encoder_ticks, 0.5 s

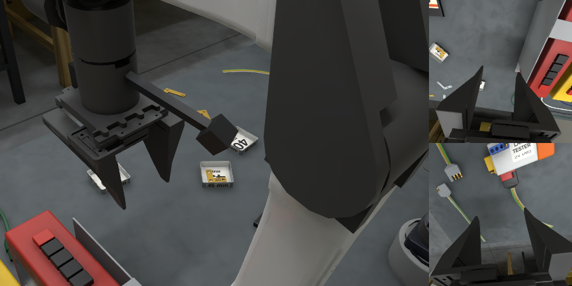R joints 1 27 72 83 92 2, 398 -296 117, -4 -3 -100, 0 100 -3, 75. L joints 1 -7 103 85 88 1, 251 288 159, 0 -4 -100, 1 100 -4, 55. Camera -21 498 501, 50 -59 -63, -71 -70 8
2063,2355,2872,2991,3092,2067,75,2063,1965,3217,3012,3045,2054,55

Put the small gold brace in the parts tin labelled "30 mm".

2063,2355,2872,2991,3092,2067,75,2284,2094,3146,2964,3053,2128,34
